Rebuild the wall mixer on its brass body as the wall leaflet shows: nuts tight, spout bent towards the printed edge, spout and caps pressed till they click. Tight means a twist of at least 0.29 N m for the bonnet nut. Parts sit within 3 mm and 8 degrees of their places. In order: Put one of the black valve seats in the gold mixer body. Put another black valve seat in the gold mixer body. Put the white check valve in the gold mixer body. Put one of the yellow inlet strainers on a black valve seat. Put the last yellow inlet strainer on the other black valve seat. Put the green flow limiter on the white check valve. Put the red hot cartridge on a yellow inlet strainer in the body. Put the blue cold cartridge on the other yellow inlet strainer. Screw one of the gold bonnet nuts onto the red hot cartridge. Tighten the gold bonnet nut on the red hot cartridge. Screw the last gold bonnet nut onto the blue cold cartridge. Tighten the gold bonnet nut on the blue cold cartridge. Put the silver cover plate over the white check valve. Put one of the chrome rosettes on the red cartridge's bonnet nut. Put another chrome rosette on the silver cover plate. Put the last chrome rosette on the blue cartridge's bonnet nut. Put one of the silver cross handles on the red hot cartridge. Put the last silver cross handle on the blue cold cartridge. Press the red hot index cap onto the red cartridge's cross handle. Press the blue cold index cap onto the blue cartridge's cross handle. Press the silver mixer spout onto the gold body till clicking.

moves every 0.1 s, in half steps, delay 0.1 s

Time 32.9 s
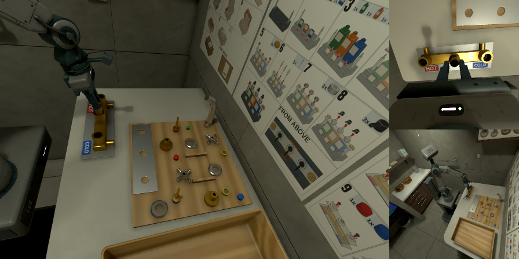C544 R439615377520598506528500404025e381507318

R506486496
R516476491
R543484476500500502500
R570500463498500504503
R594510454498500506500
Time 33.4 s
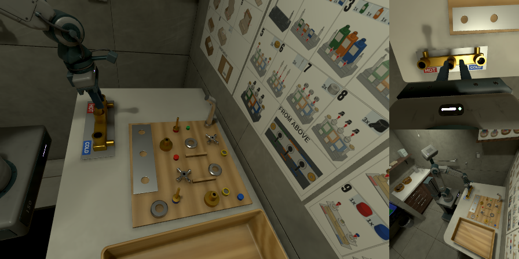C544 R448612373518598506528500404027e383507318

R602510446498500506503
R608510442498500506500
R610512442498500504500
R610512442498500504500
R608512442498500504503e584520495
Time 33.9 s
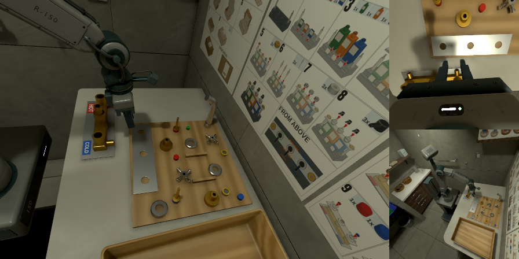C544 R476615358513599504529501404030e402510321

R608510442498500504500
R608512442498502504500
R608512444498502504500
R608512444498500506503
R610510442498500506500
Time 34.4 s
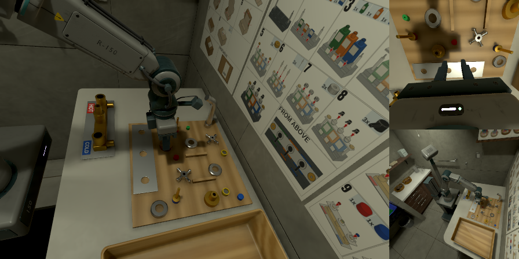C544 R505618344507600503528501404036e426519319

R610510442498500504500
R608510444498500504500
R606512444498500504503
R606512446498500504500
R604510448498500504500
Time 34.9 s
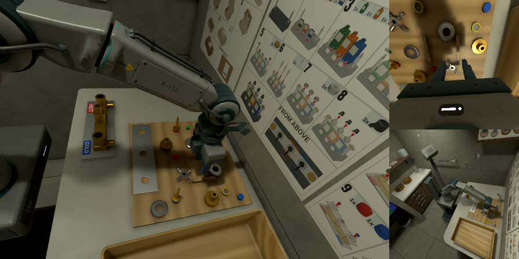C544 R534621329502600501528501404039e449536315

R592510456498500504500
R575512463498500502500
R547520476498500500500
R522524489
R508518496
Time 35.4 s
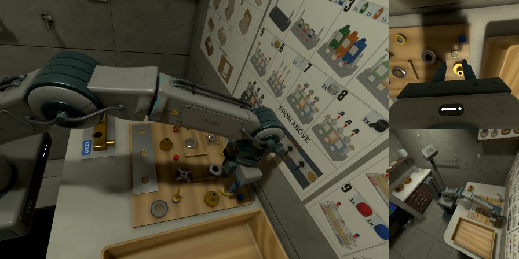C544 R550626321500600500528500404039e463554314

hold
hold
hold
hold
R502518500502500500500
R506536500502500502500
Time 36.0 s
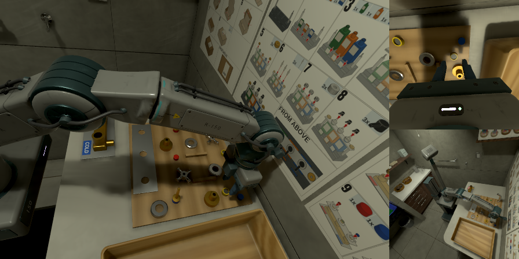C544 R550627321500600500528500404039e464555313

R506544500502500502500
R504540502
R500528500
R500520500
hold
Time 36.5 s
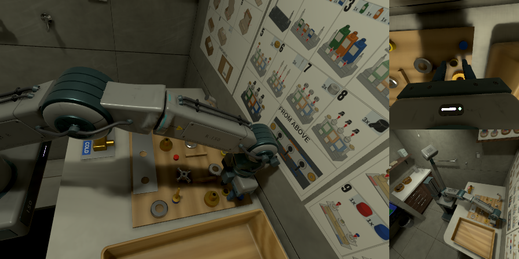C544 R551637321499600501528502404039e466559313

hold
R498498500500500500481
hold
R500500500
hold
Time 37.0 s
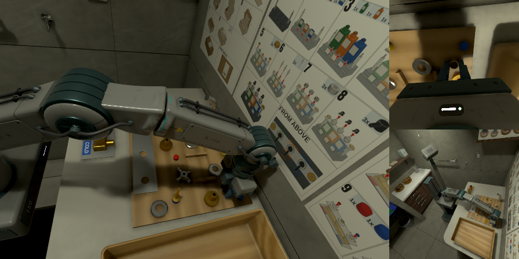C544 R551637321499600501528502404023e466559313

R500500500500500500496
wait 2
R500480500
R496458504
R479440515
R455438528
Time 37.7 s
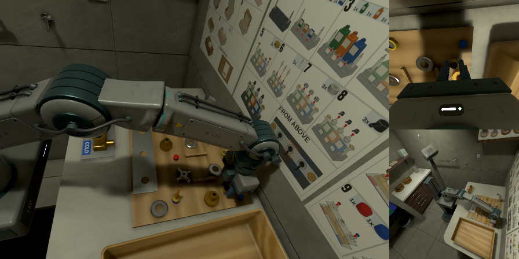C544 R550630322499600501528502404023e464555314

R428454547
R405478564
R393492574
R391492574
R393492572502500500500e429436515
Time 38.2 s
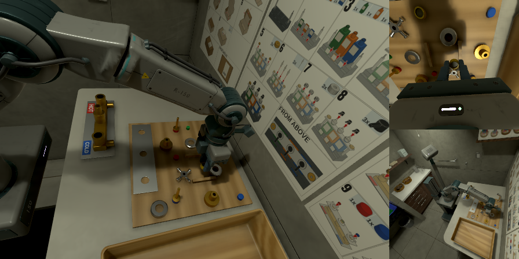C544 R523623340500600501528501404023e445532319

R393494572
R393494574
R393494576
R393494574
R393494572
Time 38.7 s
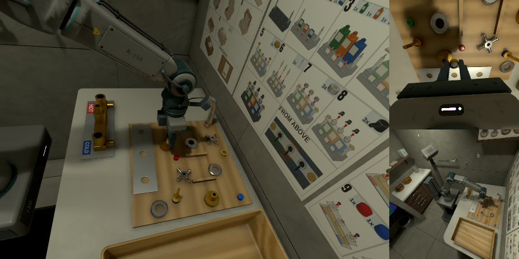C544 R497622357500600501528501404023e427520324

R393494574
R393494576
R393494574
R393494574
R393494574
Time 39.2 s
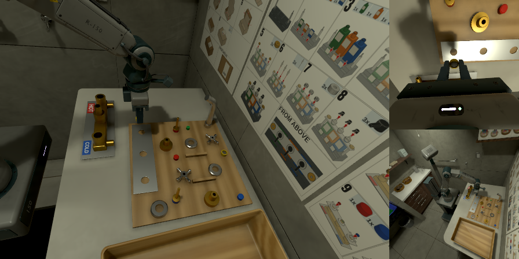C544 R469620376500600501528501404023e412513328

R395494574502500502500
R395492574
R397494572
R407494564
R422496553
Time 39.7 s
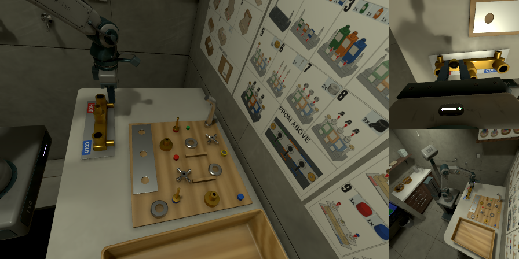C544 R440618396500600501528501404023e402511332

R442496540
R461498527
R481498513
R494500504
hold
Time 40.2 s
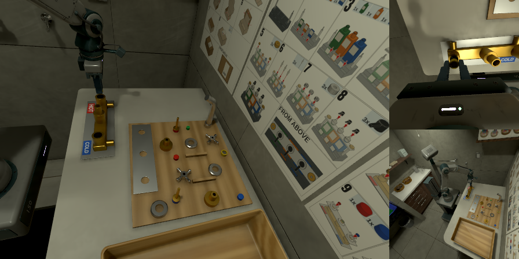C544 R432618401499600501528502404023e400511333

hold
R500514500
R500526500498500500500
R500528500
R500520500498500500500
R500514498
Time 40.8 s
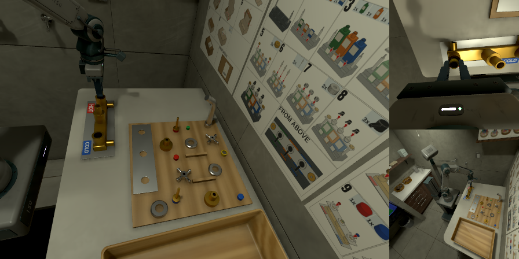C544 R432623401499600500528501404023e403512336

R500510498
hold
hold
hold
R500502500
R500502500500500500511
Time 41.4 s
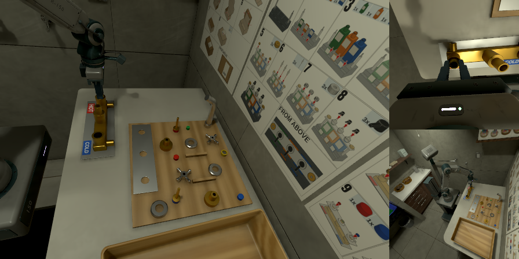C544 R432624401499600500528500404023e403513337

R500502500
hold
hold
R500496500
R502480498
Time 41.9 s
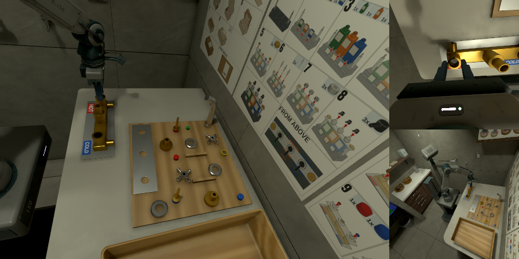C544 R432625401499600500528500404034e403513337

R510462496
R539462485
R573472475
R603484464500500498500
R618492457
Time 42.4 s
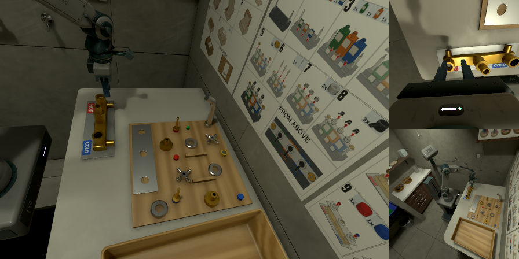C544 R446617396499600500528500404034e405512333

R624496455500500496500
R626498455500500496503
R626498455
R626496455500500498500
R626496455500500496500
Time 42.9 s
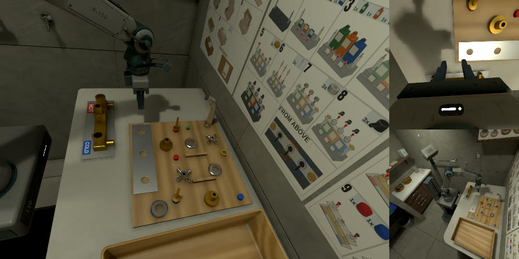C544 R479616385501600501528500404037e419517333

R626498455e568534491
R624498455
R626498455500500496500
R626496457
R624496459500500496503
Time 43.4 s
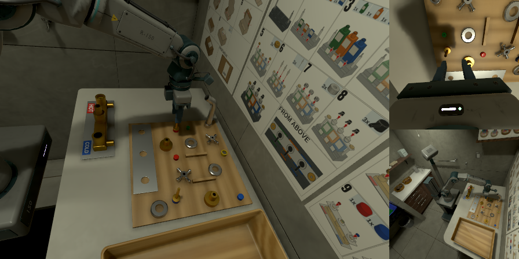C544 R512615374504600501528500404037e438528331

R626498457
R624498457500500496500
R620500459
R612504462500500496500
R591526470
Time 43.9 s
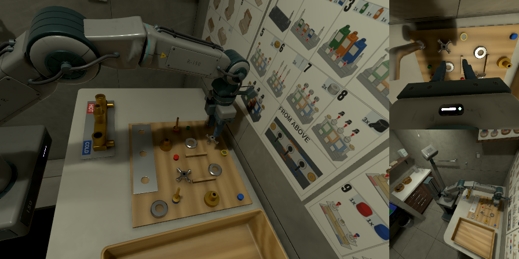C544 R547616362506600502528500404040e458550332

R567550479
R536556489
R516548497
R504526500
R500510500
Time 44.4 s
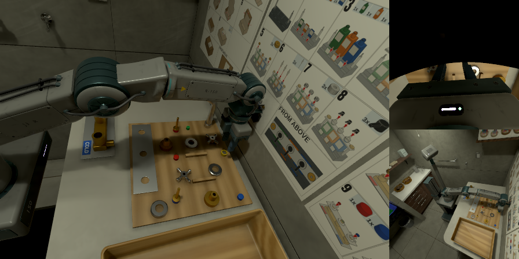C544 R554627359506600502528500404040e466564333

hold
hold
hold
R502518500502500500500
R504536498504500500500
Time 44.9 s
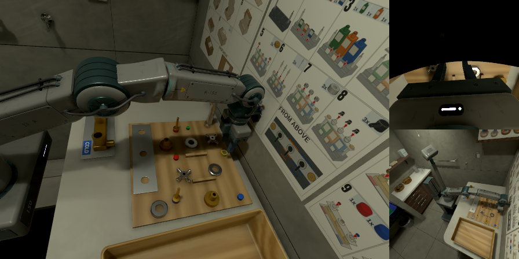C544 R554628360507600502528500404040e466564332

R504546498
R502540500
R500528502
R500516500
R500508500
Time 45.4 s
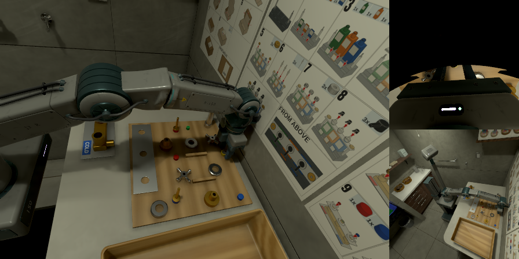C544 R554637359506600504528502404040e467566332

hold
hold
R500500500500500500480
hold
hold
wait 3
